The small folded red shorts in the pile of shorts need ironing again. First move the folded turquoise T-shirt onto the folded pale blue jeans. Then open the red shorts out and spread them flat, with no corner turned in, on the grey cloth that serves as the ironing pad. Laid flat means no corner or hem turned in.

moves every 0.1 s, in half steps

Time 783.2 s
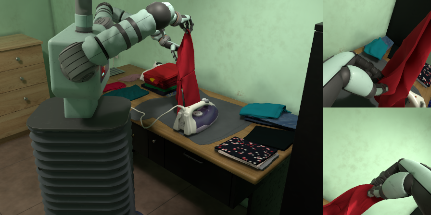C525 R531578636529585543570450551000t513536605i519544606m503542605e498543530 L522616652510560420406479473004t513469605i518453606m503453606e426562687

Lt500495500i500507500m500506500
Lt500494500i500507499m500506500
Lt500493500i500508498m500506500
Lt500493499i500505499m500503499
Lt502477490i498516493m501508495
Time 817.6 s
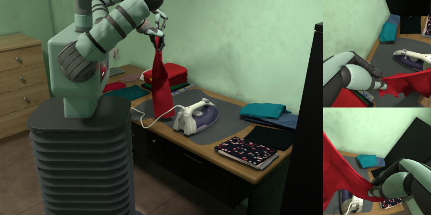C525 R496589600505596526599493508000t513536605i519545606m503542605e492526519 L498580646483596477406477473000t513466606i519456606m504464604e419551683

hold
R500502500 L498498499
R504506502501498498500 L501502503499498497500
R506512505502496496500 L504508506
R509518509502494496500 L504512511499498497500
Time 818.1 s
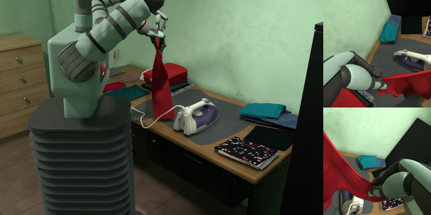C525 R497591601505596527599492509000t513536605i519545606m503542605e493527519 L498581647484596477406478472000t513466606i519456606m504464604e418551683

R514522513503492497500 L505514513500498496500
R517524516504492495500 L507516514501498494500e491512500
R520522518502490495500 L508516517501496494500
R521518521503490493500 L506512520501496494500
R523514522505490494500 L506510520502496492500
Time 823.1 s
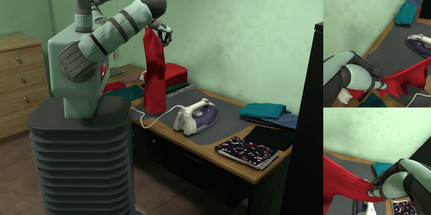C525 R503588618493596529597500525000t513536605i519545606m503542605e494533526 L485577660481594472419469451000t513465606i520456606m504464604e405551677

hold
hold
hold
hold
hold
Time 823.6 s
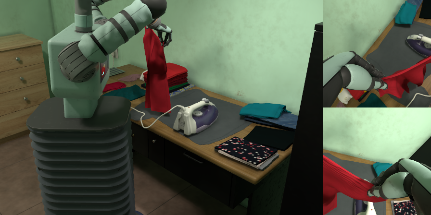C525 R503588618493596529597499525000t513536605i519545606m503542605e494533526 L485577660481594472419469451000t513465606i520456606m504464604e405551677

hold
hold
hold
hold
hold
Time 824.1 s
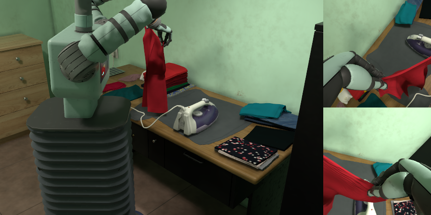C525 R503588618493596529597499525000t513536605i519545606m503542605e494533526 L485577660481594472419469451000t513465606i520456606m504464604e405551677

hold
hold
hold
hold
hold
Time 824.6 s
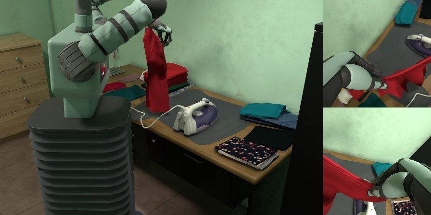C525 R503588618493596529597499525000t513536605i519545606m503542605e494533526 L485577660481594472419469451000t513465606i520456606m504464604e405551677

hold
hold
hold
hold
hold
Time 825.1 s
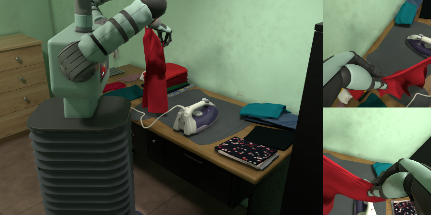C525 R503588618493596529597499525000t513536605i519545606m503542605e494533526 L485577660481594472419469451000t513465606i520456606m504464604e405551677

hold
hold
hold
hold
hold
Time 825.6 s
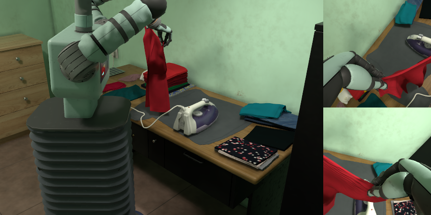C525 R503588618493596529597499525000t513536605i519545606m503542605e494533526 L485577660481594472419469451000t513465606i520456606m504464604e405551677

Re507514503
Re516528503
Re517530501
R498500499 L500500500
R497504503 L501504503501500498500
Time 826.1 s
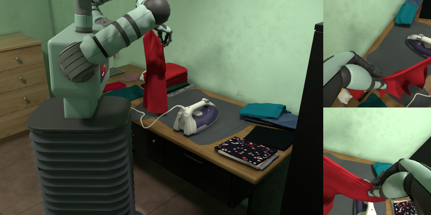C525 R503588618493596529597500525000t513536605i519545606m503542605e497538526 L485578660481594472419469451000t513465606i520456606m504464604e405551677

R498508505501502498500 L501510507502502495500
R497512507502502496500 L501516512503502493500
R496512509503500497500 L504522515503502493500
R498510510503502497500 L507524514505502494500
R500504509503504499500e503518512 L511524514507504494500
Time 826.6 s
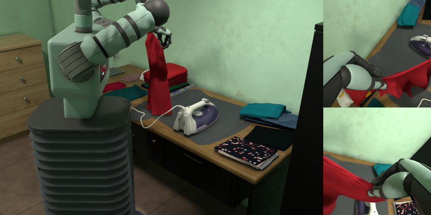C525 R503592621496595530597497524000t513536605i519545606m503542605e497539529 L487584664486596475416475451000t513465606i520456606m504464604e403554677

R499500506504506502500e506522511 L513524515507504494500
R500494504503508503500e502516510 L514526513508504493500
R498490504503508503500 L513526510507504494500
R497486501502508505500 L513522506507504494500
R502482496501510507500 L515522500506504496500
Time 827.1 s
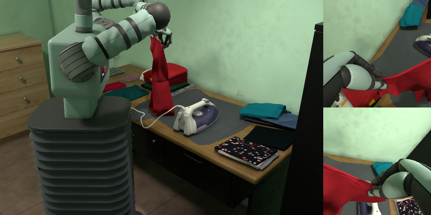C525 R503591623494594533599500517000t513536605i519545606m503542605e497542531 L491592668490598482413482453000t513465606i520456606m504464604e403557678

R504480491501512507500 L518520490507504499500
R506480487500514509500 L516518483509504500500
R507480484499512511500 L516516479509504500500
R505482485500510509500 L513510482506504501500e524502511
R503486488499508506500 L507506484504504500500
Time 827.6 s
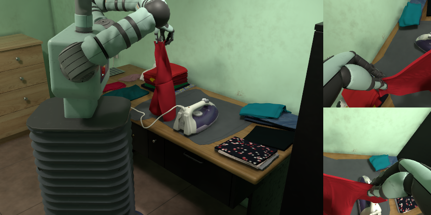C525 R505586620490594534599508506000t513536605i519545606m503542605e497540529 L496597664489599489412485456000t513465606i520456606m504464604e409555681

R502490492500506504500i495467479 L504502491
R498492495 L500500496
hold
hold
hold
